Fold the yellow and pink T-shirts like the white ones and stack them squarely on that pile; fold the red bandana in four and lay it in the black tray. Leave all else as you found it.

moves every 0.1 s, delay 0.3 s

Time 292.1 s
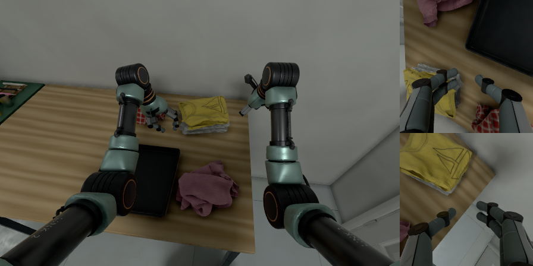C549 R544620382492588547578476558037t500472645i512526646m488526646e550611287 L467633369530595505406531484031t500525646i512477647m488477647e447606291 E500549

R500497499 L500497499
R500491499e501493503 L500491499e499493502
R500483499e501484503 L500483499e499484502
R500475499e501477502 L500475499e499477502
R500470498e501474503 L500470498e499473503
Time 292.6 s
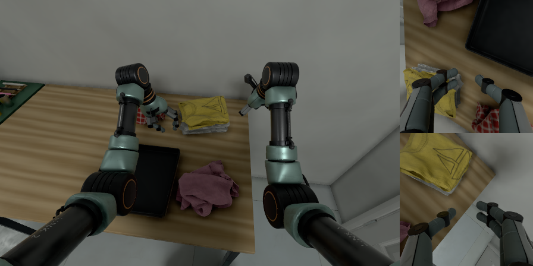C549 R544620382492588547578476558037t500472645i512526646m488526646e549611287 L467632369530595505406531484031t500525646i512477647m488477647e447606291 E500549

R500473498e501475503 L500472498e499475503
R500478499e501477502 L500478499e499477502
R500478500e501477502 L500478499e499477501
R500479499e501478501 L500479499e499478501
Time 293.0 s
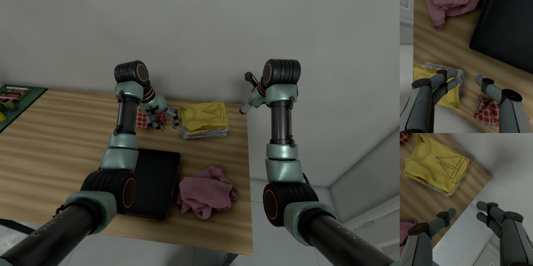C549 R544618382492588547578476558037t500472645i512526646m488526646e549612288 L467630369530595505406531484031t500525646i512477647m488477647e447606292 E500549

R500479498e501478501 L500479499e499478501
R500484498e501480499 L500484499e499479500
R500491499e501487499 Le499487500
hold
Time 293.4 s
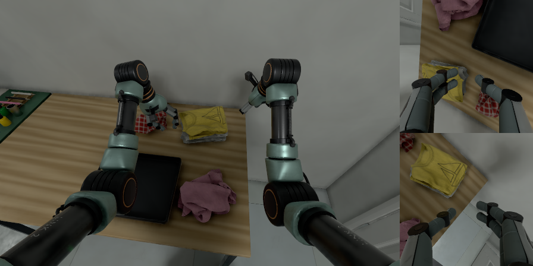C549 R544618382492588547578476558037t500472645i512526646m488526646e549611288 L467631369530595505406531484031t500525646i512477647m488477647e447606292 E500549

hold
L500498499
hold
hold
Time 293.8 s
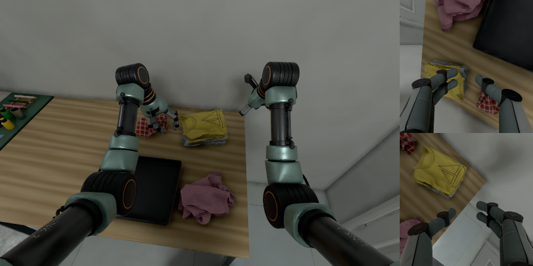C549 R544620382492588547578476558037t500472645i512526646m488526646e549611287 L467633369530595505406531484031t500525646i512477647m488476647e447606292 E500549

B496507497
B490520491
B484535484
B479546479
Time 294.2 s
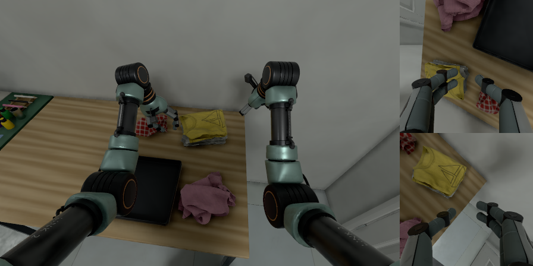C549 R544620382492588547578476558037t500472645i512526646m488526646e549611287 L467632369530595505406531484031t500525646i512477647m488476647e447606291 E500549

B477549478
B477547479
B482537483
B489523489
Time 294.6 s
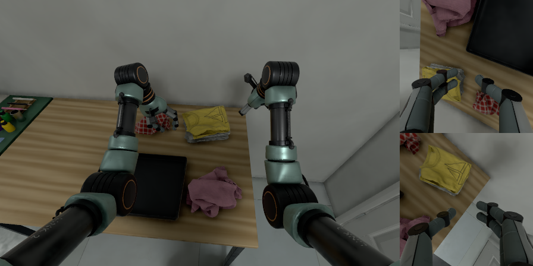C549 R543620381492588547578476558037t500472645i512526646m488526646e550611289 L466632369530595505406531484031t500525646i512477647m488476647e448606292 E500549

hold
hold
hold
hold
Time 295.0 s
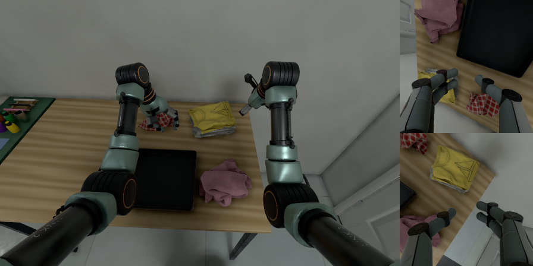C549 R545619383493588547578476558037t500472645i512526646m488526646e552611289 L468632370531595505406531484031t500525646i512477647m488476647e449606293 E500549

hold
hold
hold
hold
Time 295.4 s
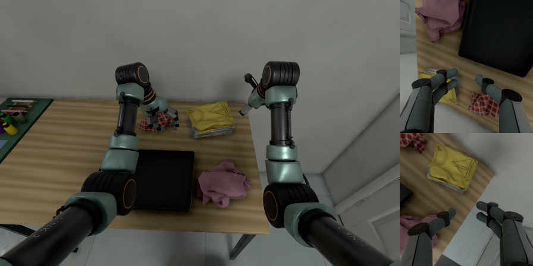C549 R543620382492588546578477558037t500472645i512526646m488526646e548611287 L467632369530595505406531484031t500525646i512477647m488476647e445605291 E500549

L501499500
hold
R500499498 Lt500501500i500499500m500499500
R503502491499495501500 L491496496500494498500
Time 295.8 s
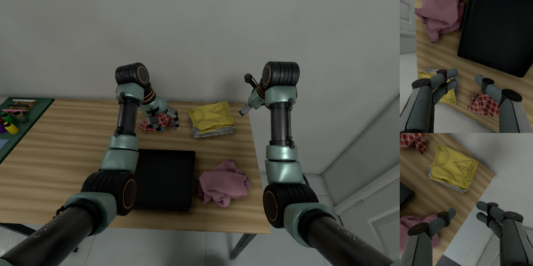C549 R544620382492588547578476558037t500472645i512526646m488526646e549611287 L467632369530595505406531484031t500525646i512477647m488476647e447606291 E500549

R507506484497490502500 L480493494499487495500t500502500i500498500m500498500
R511509480495487502500 L474490492498483494500
R511510479495486503500 L474489492498482493500i500498500
R510511479496486504500 L476491492497483493500m500499500
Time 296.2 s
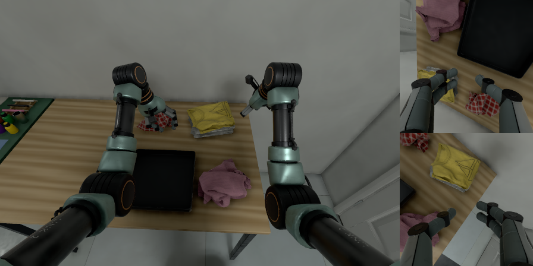C549 R544620381491588546577477560037t500472645i512526646m488526646e551612287 L466632369531595506407532481032t500525646i512476647m488476647e446606291 E500549

R510512479496487504500 L476491492497483493500t500501500m500499500
R509511480496487504500 L478491491497484494500i500499500m500499500
R509512480496487505500 L479491490497484494500t500502500i500499500m500498500
R508512480497487506500 L480492490497485493500i500499500
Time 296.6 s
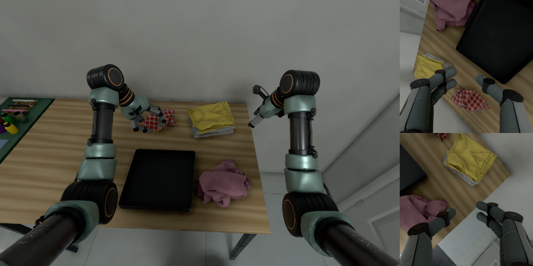C549 R549625372478590536563485576037t500472645i512526646m488526646e561615283 L454628366538592512420540455035t500527646i512474647m488474647e435610288 E500549

R508513480498488506500 L482492490497486493500t500502500i500498500m500498500
R507513481498488506500 L484492490496486494500
R506514482498489506500 L485492490496486494500i500498500
R505515482498489506500 L486493489496487493500t500501500m500499500
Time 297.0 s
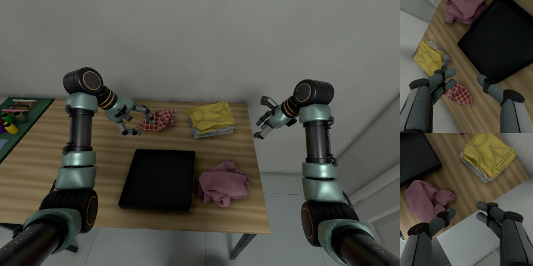C549 R552631363465590527548493587037t500472645i512526646m488526646e571617279 L445624362543588518436544437039t500529646i512473647m488473647e423612283 E500549

R505515481499489506500 L487493488496487493500t500502500m500498500
R505515481499489507500 L487493488495487494500i500499500
R505515482500490508500 L488493487495488494500i500498500
R505516482500491508500 L489494487494489493500
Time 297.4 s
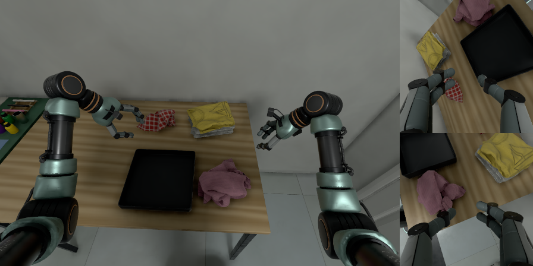C549 R554637356454587518534499594037t500472645i512526646m488526646e580619273 L439621358547585522455545423041t500530646i512471647m488471647e414613278 E500549

R505518482500491508500 L489494486494490493500t500501500m500499500
R504517483501491508500 L490494486494490494500i500499500
R503517483501491508500 L490494485494490494500t500502500i500498500m500498500
R503518482501492508500 L491494485493490494500
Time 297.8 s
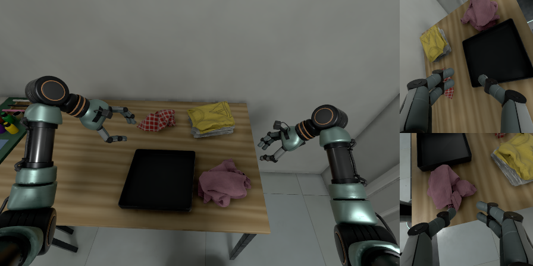C549 R556644348443582510520502598037t500472645i512526646m488526646e587619267 L435619353551583524473542413044t500531646i512470647m488470647e404613272 E500549

R503518482501493508500 L493494485492491494500t500502500m500498500
R502520483502493509500 L494495484492492495500i500499500
R502519484503494508500 L495495484492492495500
R501513488502496506500 L497496488494494496500
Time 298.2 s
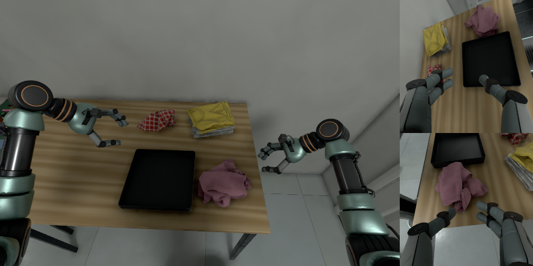C549 R557652341433574503507502600037t500472645i512526646m488526646e591620262 L431617348554580524490535407047t500533646i512468647m488468647e395611266 E500549

hold
R500500499
hold
hold
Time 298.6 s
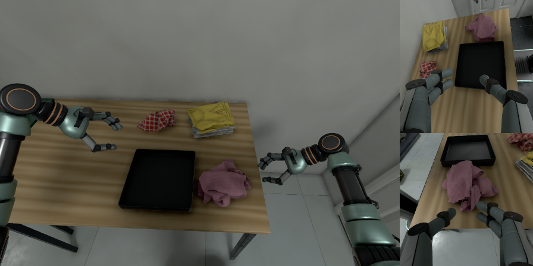C549 R557658336426567500500500600037t500472645i512526646m488526646e593621257 L429615343557579522501526404049t500534646i512468647m488468647e388608261 E500549

hold
R492499493504499494500t500499500i500501500m500501500
R485499488507498488500t500498500i500503500m500503500
R482500485509499486500
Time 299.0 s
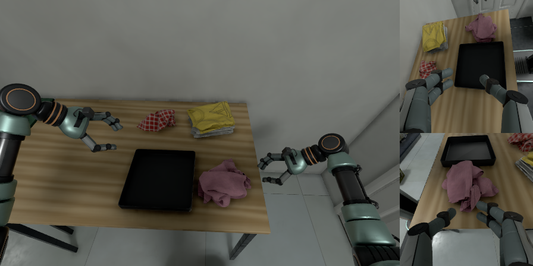C549 R557658336426567500500500600037t500472645i512526646m488526646e593621257 L429615343557579522501526403049t500534646i512467647m488467647e388608261 E500549

R483501486510500488500t500497500i500503500
R484502487510500490500t500498500
R486502488510501491500m500501500
R487503489509502492500
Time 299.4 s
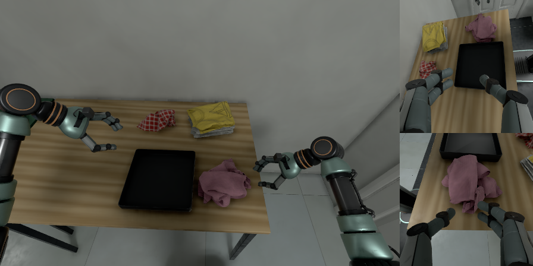C549 R553659333435576505498492600040t500471645i512528646m488528647e591624251 L429615343557579522501526403049t500534646i512467647m488467647e388608261 E500549

R488504489509503492500
R489506489508503493500
R489508489507503495500
R490511490506503496500
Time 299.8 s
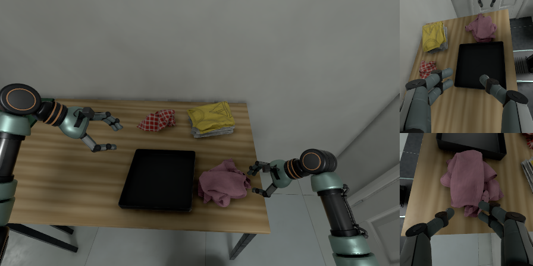C549 R547660328446583517497478597044t500469645i512530646m488530647e585628240 L429615343557579522501526403049t500534646i512467647m488467647e388608261 E500549

R491513491506504497500
R492513493505504498500
R493512495504503499500
R494511497504502500500
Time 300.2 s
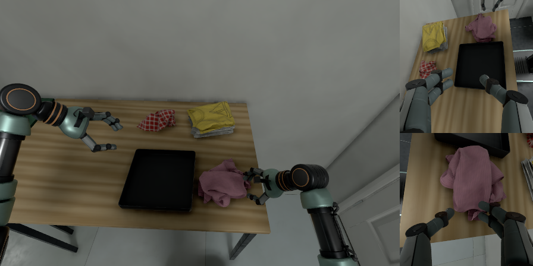C549 R542665324455584530500467594044t500469645i512530646m488530647e577631231 L429615343557579522501526403049t500534646i512467647m488467647e388608261 E500549

R495510498503502500500
R495509500
R495508501501501500500
R495508502
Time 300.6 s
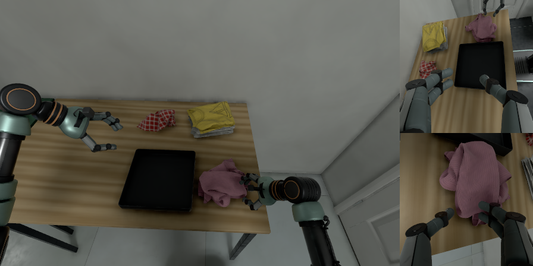C549 R540669323457583536503462592044t500469645i512530646m488530647e570632223 L429615343557579522501526403049t500534646i512467647m488467647e388608261 E500549

R496508503500499500500
R497507505499499500500
R498505506498499500500
R499503504498499500500
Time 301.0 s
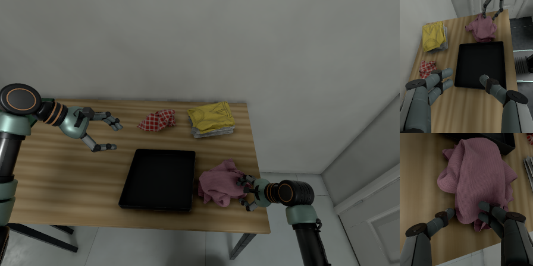C549 R537673323458582538505460592044t500469645i512530646m488530647e565633222 L429615343557579522501526403049t500534646i512467647m488467647e388608261 E500549

hold
hold
hold
hold
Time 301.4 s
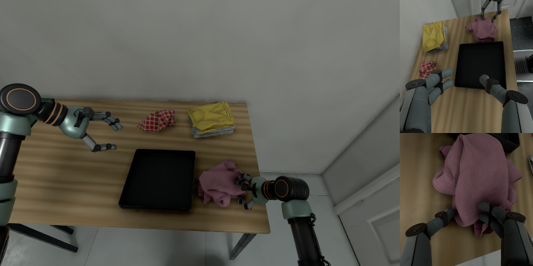C549 R536676326457583535503463593044t500469645i512530646m488530647e564633226 L429615343557579522501526403049t500534646i512467647m488467647e388608261 E500549

hold
R502500500
hold
hold
hold
